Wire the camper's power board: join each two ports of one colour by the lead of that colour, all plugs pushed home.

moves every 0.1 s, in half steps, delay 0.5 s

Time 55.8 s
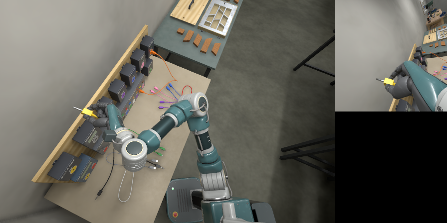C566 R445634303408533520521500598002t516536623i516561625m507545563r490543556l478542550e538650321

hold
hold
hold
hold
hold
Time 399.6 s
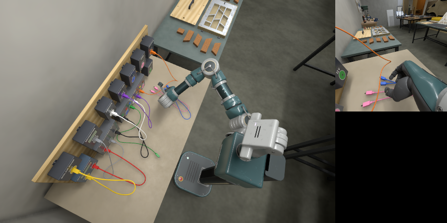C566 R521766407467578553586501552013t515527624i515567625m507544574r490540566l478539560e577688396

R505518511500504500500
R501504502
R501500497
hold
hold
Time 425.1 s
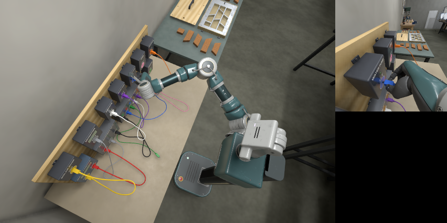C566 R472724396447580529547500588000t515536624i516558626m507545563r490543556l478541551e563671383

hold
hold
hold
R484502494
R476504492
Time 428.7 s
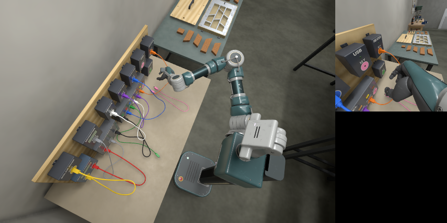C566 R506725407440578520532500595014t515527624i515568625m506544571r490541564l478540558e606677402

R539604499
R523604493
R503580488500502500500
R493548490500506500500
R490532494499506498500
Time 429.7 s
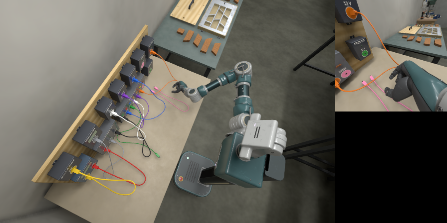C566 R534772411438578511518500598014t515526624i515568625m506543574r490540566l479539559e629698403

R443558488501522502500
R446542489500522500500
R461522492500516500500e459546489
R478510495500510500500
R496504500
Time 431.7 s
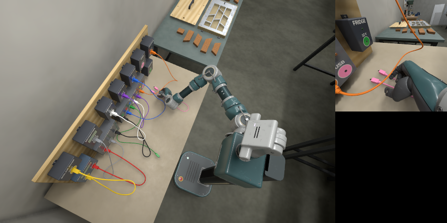C566 R508794414443578526542500591014t515526624i515568625m506543574r490540566l479539559e584705399

R496514500
R499506498
hold
hold
Rt500499500
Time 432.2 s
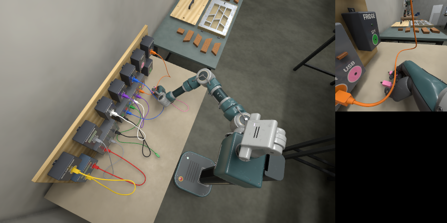C566 R498797420444578528544500590014t515527624i515568625m506543574r490540566l479539559e576709395

hold
hold
hold
hold
hold
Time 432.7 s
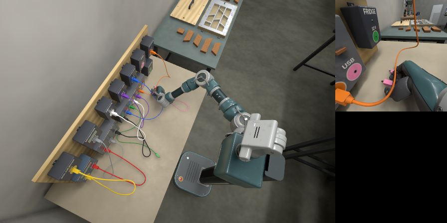C566 R497800420444578528544500590014t515527624i515568625m506543574r490540566l479539559e575711394

R501498497t500503500i500496500
R501496497t500504500i500495500
Ri500495500
Rt500504500i501495500
Rt500503500i501495500
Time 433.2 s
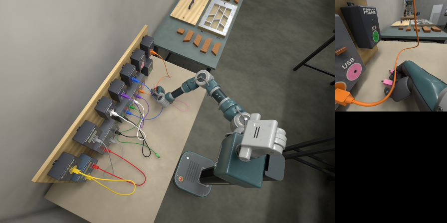C566 R497800420444578528544500590014t515526624i515568625m506543574r490540566l479539559e575711394

Rt500503500i501495500
Rt499504500i500495500
Rt500502500i500498500
Rt501513496i502486495m500500499r500500499l500500499
Rt503526490i505473488m500500497r500500497l500500497
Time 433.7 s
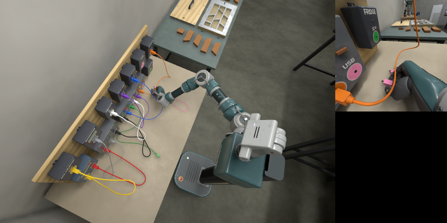C566 R497800420444578528544500590008t515530624i515563625m506543574r490540566l479539559e575711394

Rt504535483i507465481
Rm500500497r500500497
Rm500500497r500500497l501501498
Rm500500497l501501498
R508494494m500500497r500500497l501501498
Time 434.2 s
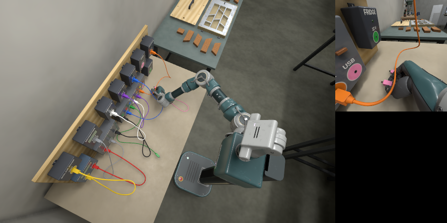C566 R497800420444578528544500590003t515533625i516559626m506543574r490540566l479539559e575711394

R519488489m500500497r500501497l500500498
R538482482
R556480473500498500500m500500497r500501498l500500498e538482519
R569482464500496500500e546478522
R577482461500496500500m500500497r500501498l500501498
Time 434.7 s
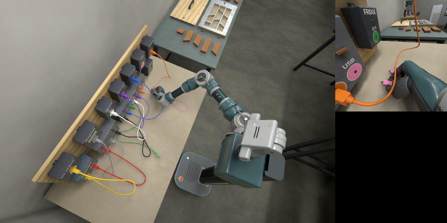C566 R497800420444578528544500590000t515535624i516557625m506544569r490540561l479540555e575711394

R571466463500496500500
R556444469
R532426478500498500500m500501499r500502499
R506418488
R468432502
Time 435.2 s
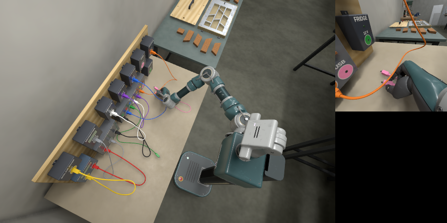C566 R508796415443578527543500590001t515535624i516557626m506544565r490541558l478541552e583706399

R437456513e465480492
R420486519e443492488
R418508519e433504481
R423522519
R430524520
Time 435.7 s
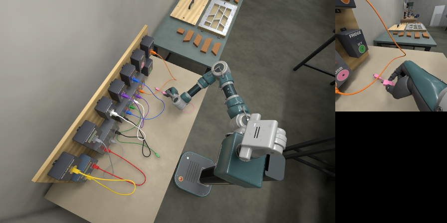C566 R520780408443578526541500591001t515535624i516557626m506545563r490543556l478541551e598699403

R444520518
R458514514501500502500
R471508509
R485506505
R494502501
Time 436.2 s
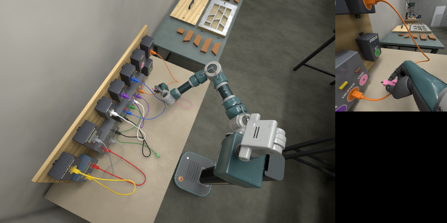C566 R500778414443578526541500591001t515535624i516557626m506545563r490543556l478541551e583698399

hold
hold
hold
hold
hold
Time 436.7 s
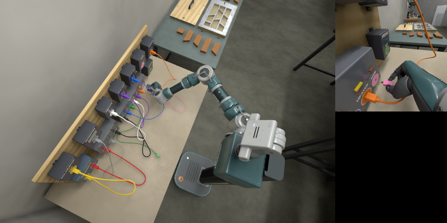C566 R489782418443578526541500591001t515535624i516557626m506545563r490543556l478541551e575702395

hold
hold
hold
hold
hold
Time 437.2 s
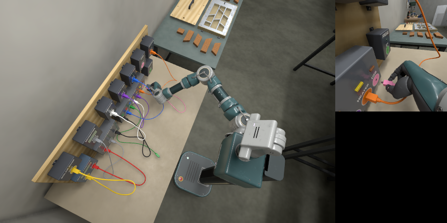C566 R489782418443578526541500591001t515535624i516557626m506545563r490543556l478541551e574702395

hold
hold
hold
R494496501501504502500
R487494502502510504500
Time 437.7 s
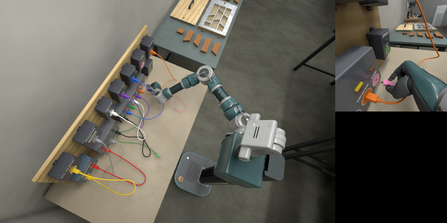C566 R489782418443578526541500591001t515535624i516557626m506545563r490543556l478541551e574702395

R486494502
R487496502501504502500
R492496502
R492498502
R491498500
R490498498
hold
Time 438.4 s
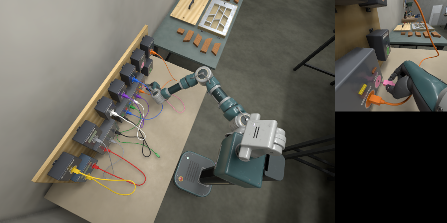C566 R486782419443577529545500589001t515535624i516557626m506545563r490543556l478541551e572703394

hold
hold
hold
R494498496500504500500
R487498495501506502500t506540478i509459474
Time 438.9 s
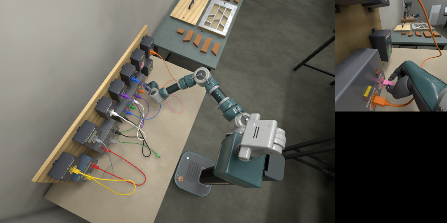C566 R484782420443576530546500589001t515535624i516557626m506545563r490543556l478541551e570703393

R482498495501506502500t507542476i509458472
R481498493i510457472
Rt508540477i510456471
Rt509537479i511453469
Rt509534480i512451468
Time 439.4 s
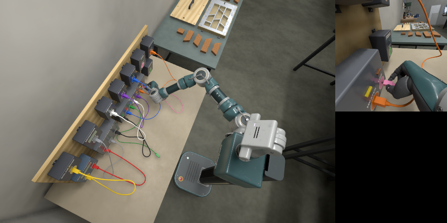C566 R484782420443576530547500588001t514535624i516557626m506545563r490543556l478541551e569704392

hold
R491498495
R485500492
R481500489
R479500488t507532481i512449467
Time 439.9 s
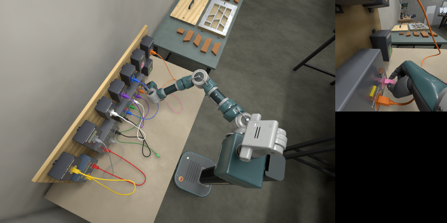C566 R482781420444576533550500586000t513541622i515562626m506545563r490543556l478541551e566705390

R474500488
R472500487t507529483i512447466
R472498487
R474498488t508529482i511446470
hold
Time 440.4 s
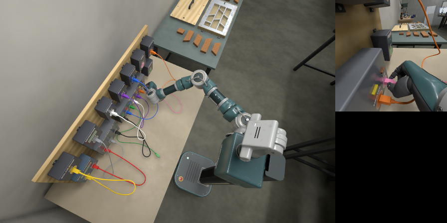C566 R481782420444576533550500586000t514542622i515564626m506545563r490543556l478541551e565705389

hold
hold
Re494498496
Rt509523485i513441469e488486493
Re480472487
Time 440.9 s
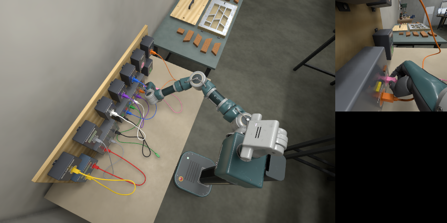C566 R479782419445576534551499586000t511548619i514570627m506545563r490543556l478541551e563706388

Re477468484
Re477474484
R486496494t506516491i508455484e484478490
R497498499t502505498i502486498e504486503
R509498500t500499500i500501500e514496515
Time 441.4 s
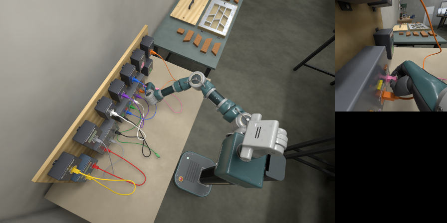C566 R478782418445576534551499586000t511553617i514573627m506545563r490543556l478541551e561705387

R507498501t500499500
R506496499t500499499i500502499
R509488496t500498500i500501500
R517476494t501489502i501503499m500499502r500499502l500499501
R531458492t502482505i501499499m500499507r500498504l500499503
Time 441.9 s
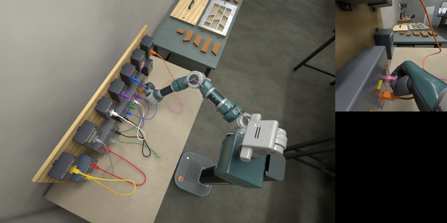C566 R479782418444576533551499586000t511552618i514573627m506545563r490543556l478541551e558698384

R547450491500498500500t503482505i501495499m500498507r500497505
R564452496499492498500t503487504i501493499m500499507r500499506l501499505
R580462501498488496500t502493502i501493499m500500505r500499504
R591478505498488496500t501496501r500500504l500500503
R596494505499488498500i500497500l500500502
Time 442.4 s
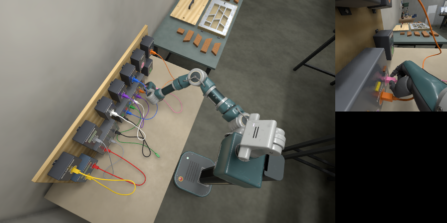C566 R480781418443576532549500587000t511549618i513577627m506545563r490543556l478541551e561695387

R595506503499488498500t500498500m500500502r500500502l500500502e592494529
R591516500500488500500m500500501
R583532502502488499500
R576550506502488499500
R555566509500488500500
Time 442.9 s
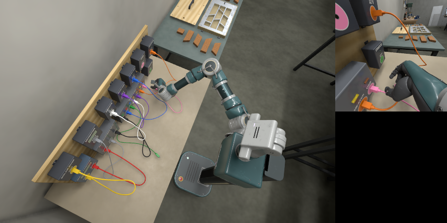C566 R496769418443577528544500590013t515528624i515570625m506543572r490540563l479540557e581686397

R534572510500488500500
R513564509500490500500
R503548505499494498500
R499530503
R498516501499500498500
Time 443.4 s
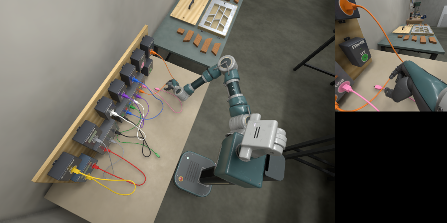C566 R521774419441578521534500594015t515526624i515568625m506543574r490540566l478540559e604689403

hold
R502500499
hold
hold
hold
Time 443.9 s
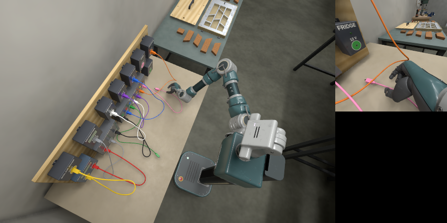C566 R527791422440578516525500597015t515526624i515568625m506543574r490540566l478540559e603695404

R499498498
R493500499
R485500501501498502500
R471502505504498503500
R461502510e472514498
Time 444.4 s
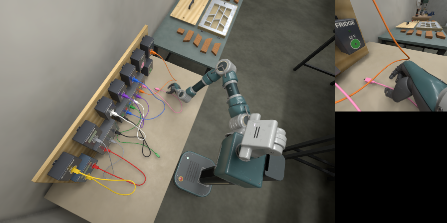C566 R527792422440579515525501597015t515526624i515568625m506543574r490540566l478540559e603696404

R453502509
R454504511
R454508511501498502500e481530493
R458514509e487542495
R473520509e488540494
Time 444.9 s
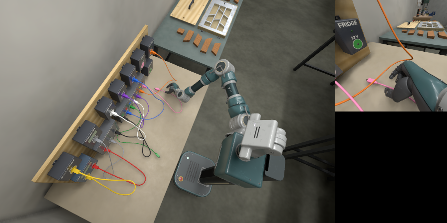C566 R524793423439578515525500597015t515526624i515568625m506543574r490540566l478540559e600696403

R481522502e486534494
R491520500e491528495
R495510498e496520497
R499502498e502512499
hold
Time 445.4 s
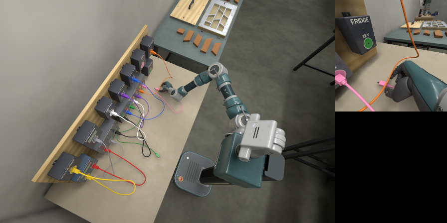C566 R510796427438577516524500597015t515526624i515568625m506543574r490540566l478540559e593703402

hold
R501500497
Rt500500501
Rt500504500i500495500
R501498497
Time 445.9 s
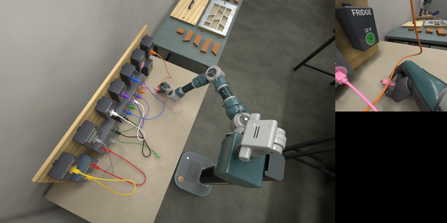C566 R507800427438577516524500597015t515526624i515568625m506543574r490540566l478540559e591709401

Rt499505500i500495500
Rt499504500i500495500
Rt499504500i500495500
Rt500504500i501494500
Rt500504500i501494500
Rt500501500i500498500
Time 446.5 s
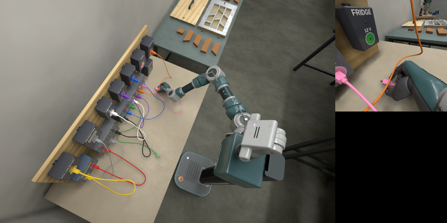C566 R507800427438577515524500597010t516529624i515564626m506543574r490540566l478540559e591709401

Rt501515495i502485494m500500499r500500499l501500499
Rt502527489i505473487m500500497r500500497l501500498
Rt502524491i504477490l501500497
Rt501517494i503483493m500500497r500500497
Rm500500497r500500497l500500498
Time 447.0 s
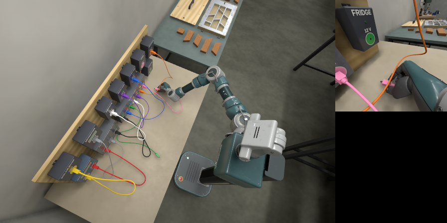C566 R507800427438577516524500597003t515533625i516559626m506543574r490540566l478540559e591709401

Rm500500497l500500498
Rm500500497r500500497l500500498
hold
Rm500500497r499501497l500501498
hold
